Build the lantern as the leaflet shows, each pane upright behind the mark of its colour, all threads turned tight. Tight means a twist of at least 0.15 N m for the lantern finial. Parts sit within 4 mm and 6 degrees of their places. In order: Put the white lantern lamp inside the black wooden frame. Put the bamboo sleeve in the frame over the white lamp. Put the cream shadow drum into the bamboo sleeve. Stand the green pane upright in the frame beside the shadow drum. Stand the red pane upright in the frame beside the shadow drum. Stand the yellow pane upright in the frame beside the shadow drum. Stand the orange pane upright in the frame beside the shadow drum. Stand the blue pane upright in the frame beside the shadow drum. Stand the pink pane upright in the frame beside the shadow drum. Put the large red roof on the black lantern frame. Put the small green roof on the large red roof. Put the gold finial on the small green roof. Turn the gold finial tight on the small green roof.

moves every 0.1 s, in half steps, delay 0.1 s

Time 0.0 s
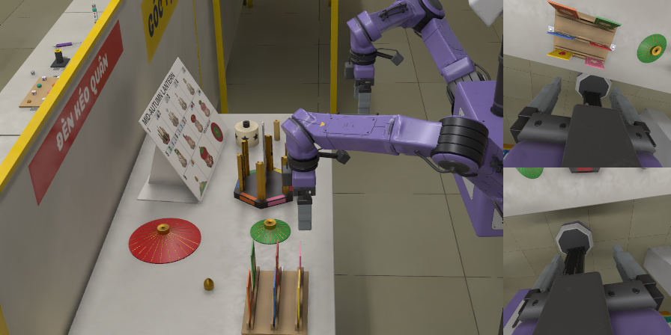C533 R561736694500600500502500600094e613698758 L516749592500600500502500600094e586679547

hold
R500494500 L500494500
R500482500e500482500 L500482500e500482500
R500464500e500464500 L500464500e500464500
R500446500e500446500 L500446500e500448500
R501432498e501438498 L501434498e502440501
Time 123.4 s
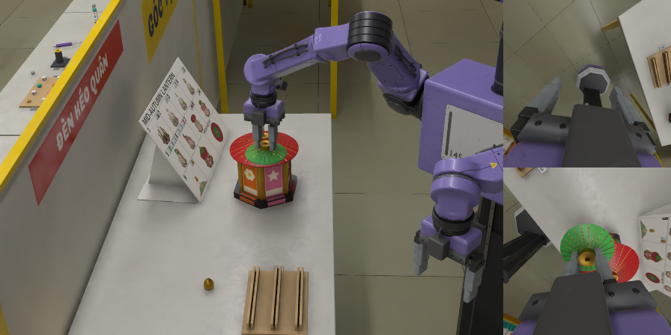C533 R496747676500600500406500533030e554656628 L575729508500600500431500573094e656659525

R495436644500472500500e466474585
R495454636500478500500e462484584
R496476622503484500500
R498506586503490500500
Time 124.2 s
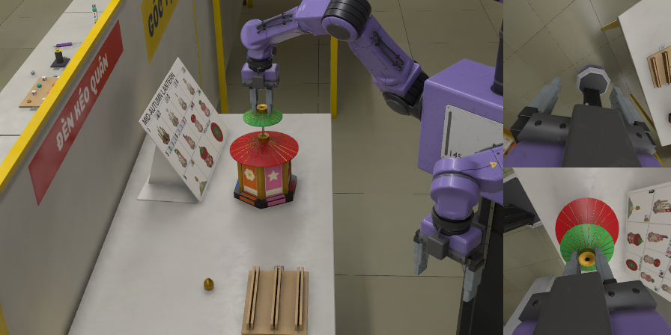C533 R495743705500600500402500517030e544653646 L575729508500600500431500573094e656659525

hold
hold
R500500500
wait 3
R500502500
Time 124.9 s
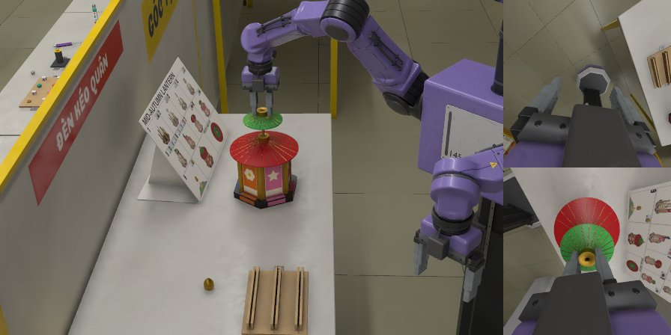C533 R495744705500600500402500517030e543654647 L575729508500600500431500573094e656659525

R502506501499500502500
R500510500
R500512500
R500512500
R500512500
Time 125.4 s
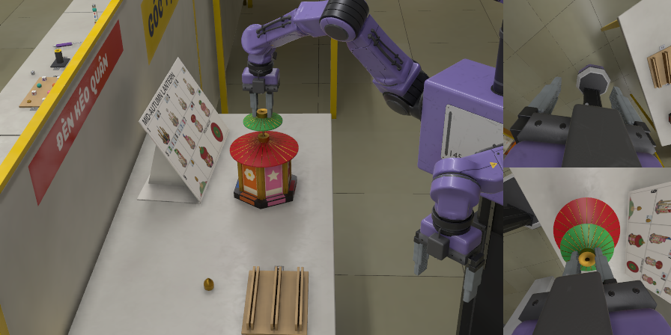C533 R495746705500600500402500518030e543654647 L575729508500600500431500573094e656659525

R500512500
R500510500
hold
hold
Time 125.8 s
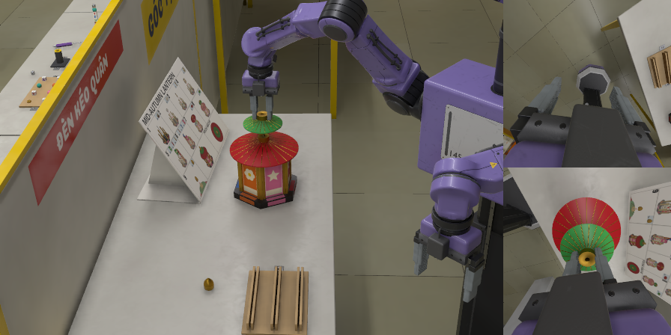C533 R495748705500600500402500517030e542654648 L575729508500600500431500573094e656659525

hold
hold
R502520501e486510499
R502542501
R500552500
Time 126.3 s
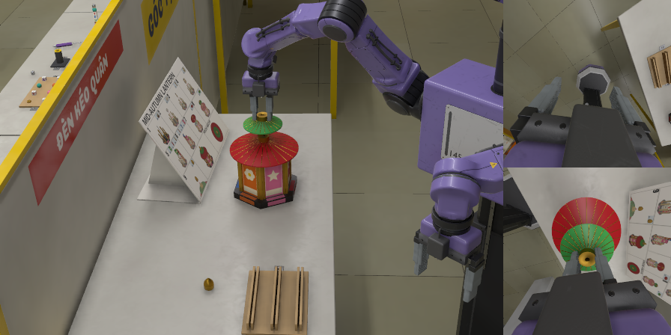C533 R495749705500600500402500517030e541655648 L575729508500600500431500573094e656659525

R500546500
R500530500
R503514500500500500514
hold
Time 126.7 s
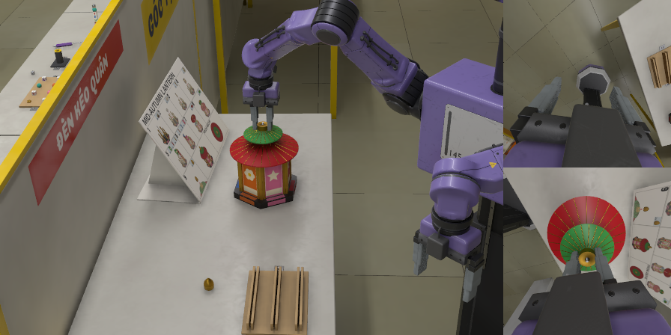C533 R495757705500600500402500517033e538657649 L575729508500600500431500573094e656659525

hold
hold
hold
hold
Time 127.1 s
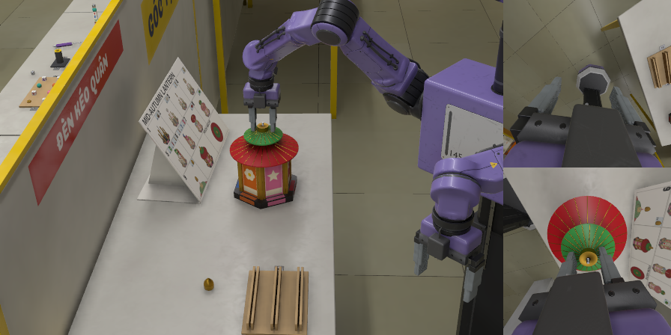C533 R495757705500600500402500518044e538657649 L575729508500600500431500573094e656659525

R498480496
R495464486500498500500
R486462459500494500500e521492468
R474478425500488500500e522498454
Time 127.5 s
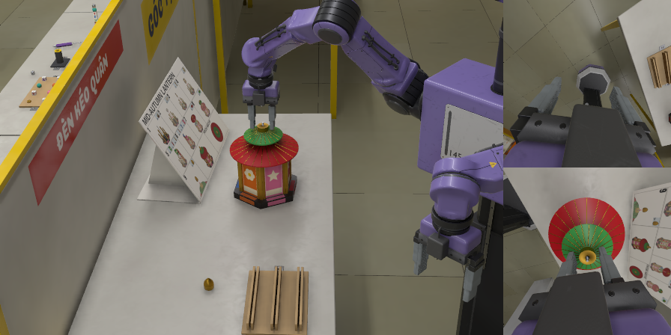C533 R494753703500600500401500517044e540655647 L575729508500600500431500573094e656659525

R460502387500476500500e519508442
R450524357500466500500e517514438
R443540342500456500500e511522438
R443548337500450500500e504528441
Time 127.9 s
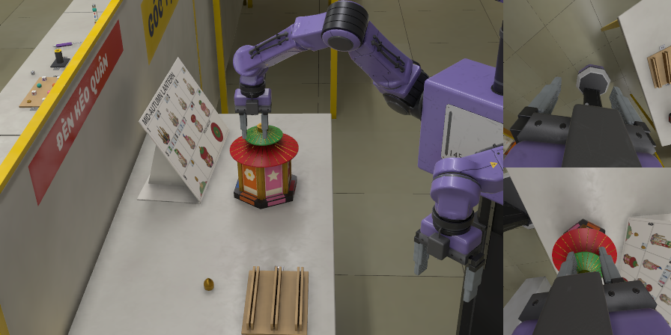C533 R487755683500600500400500500044e543657637 L575729508500600500431500573094e656659525

R444554335498444499500e498534446
R444556335498440499500e493538450
R442560334498438499500e488544453
R441562336499438502500e482552457
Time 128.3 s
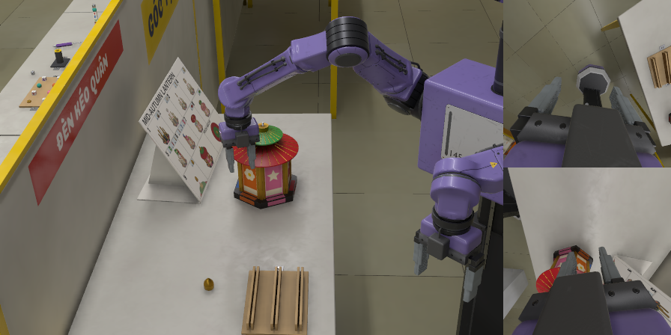C533 R478764656501600500405501469044e542664628 L575729508500600500431500573094e656659525

R441564336499438502500e478560459
R441566338499438502500e474568461
R443568340499440502500e469578464
R445572344497444500500e466586469
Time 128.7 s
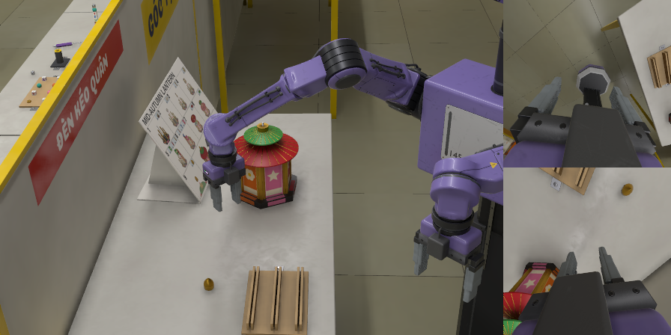C533 R468774630501600501422501438044e538674621 L575729508500600500431500573094e656659525

R448572353497452500500e465596474
R454572368499460502500e464598481
R461568393499470502500e469592492
R470562417499480502500e472584497
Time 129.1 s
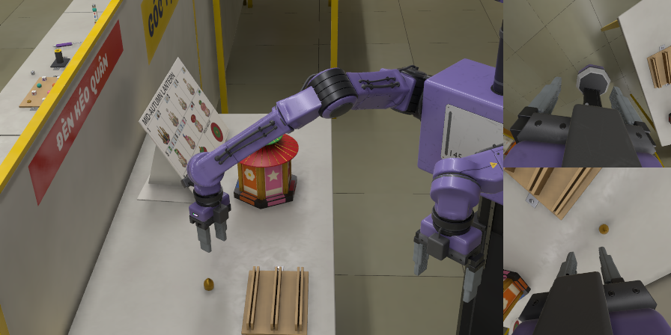C533 R461786607501600501439501421044e533690618 L575729508500600500431500573094e656659525

R478552446499488502500
R486540469
R492526487
hold
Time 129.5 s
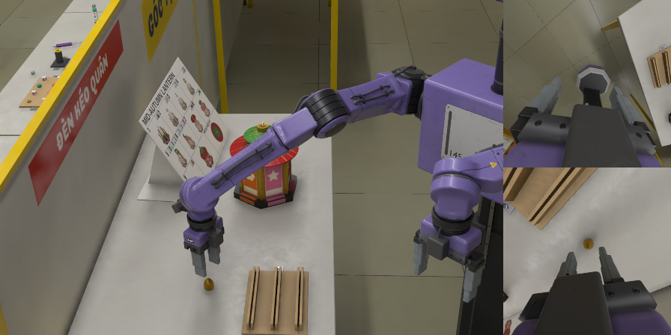C533 R458794600501600501443501418044e530700618 L575729508500600500431500573094e656659525

hold
hold
hold
R498518499
R497538498
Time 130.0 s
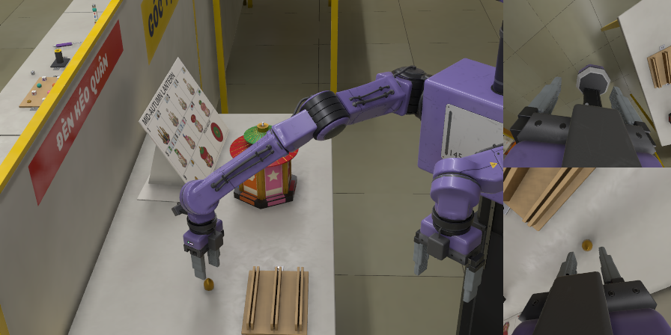C533 R458794600500600500443501418044e530700618 L575729508500600500431500573094e656659525

R497558498
R496564499
R498556499
R500542500
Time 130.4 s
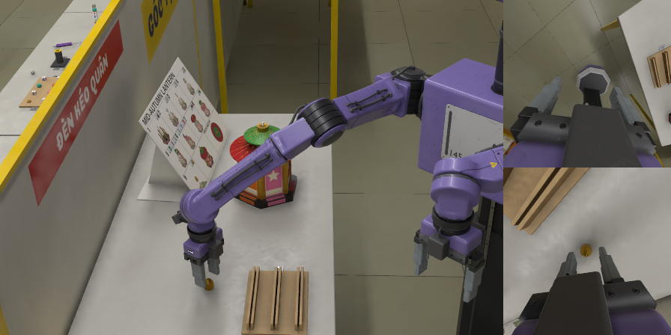C533 R457803600500600501443501418044e528708619 L575729508500600500431500573094e656659525

R500524500499500502500
hold
hold
hold
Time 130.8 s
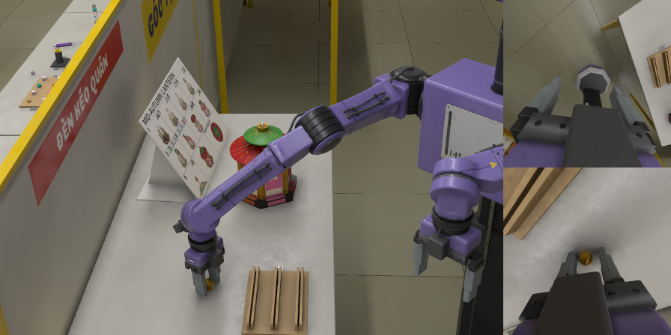C533 R457807600500600500443500418044e527710620 L575729508500600500431500573094e656659525

hold
R500498500500500500477
hold
hold
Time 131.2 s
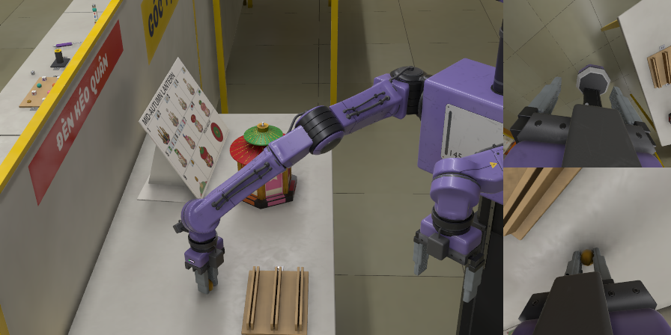C533 R457807600500600500443500418025e527710620 L575729508500600500431500573094e656659525

hold
R500500500500500500495
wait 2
R504480508
R508458519500504500500
R517430548500510500500e521414486
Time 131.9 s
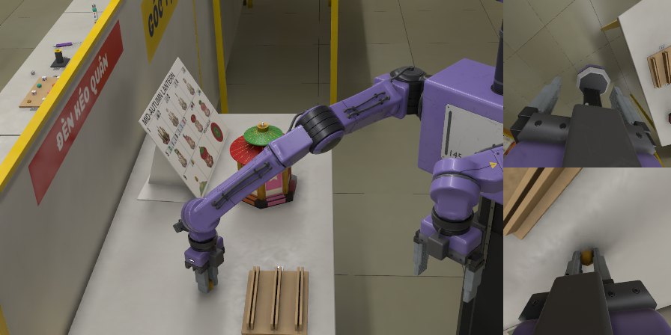C533 R458805601500600500443500418025e528707619 L575729508500600500431500573094e656659525

R529414577500520500500e527390490
R541402608500528500500e534376498
R548398629501538498500e536374512
R551400641501544498500e536382522
